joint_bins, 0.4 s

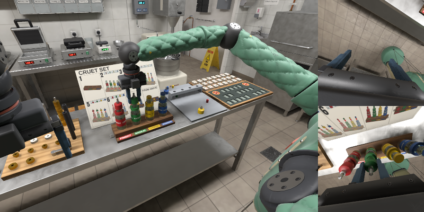R joints 114 2 -99 83 -66 85 -89, 709 264 1021, 1 0 -100, -21 -98 0, 34. L joints 36 121 -19 115 121 -97 12, 439 647 1144, 0 0 -100, 0 -100 0, 110. Torso joints 493. Base. Camera 142 589 1402, 65 -54 -54, -64 -77 0

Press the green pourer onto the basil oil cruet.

126 128 127 130 126 126 129 55 128 128 128 128 128 128 128 255 128 128 128 128
